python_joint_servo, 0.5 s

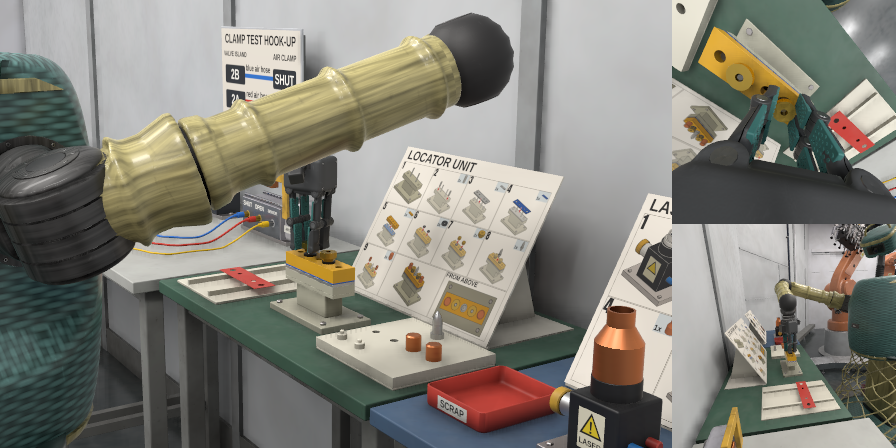R joints 110 23 73 106 107 77 -115, 662 63 133, -1 0 -100, -23 97 1, 24. Torso joints 575. Camera -411 -1201 520, 65 73 -21, 74 -67 0
arm.servo_j([1.924, 0.399, 1.276, 1.848, 1.860, 1.342, -2.003])
arm.gripper.move(0.024)
torso.move(0.575)

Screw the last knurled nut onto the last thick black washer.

arm.servo_j([1.994, 0.377, 1.192, 1.854, 1.905, 1.267, -1.172])
arm.gripper.move(0.014)
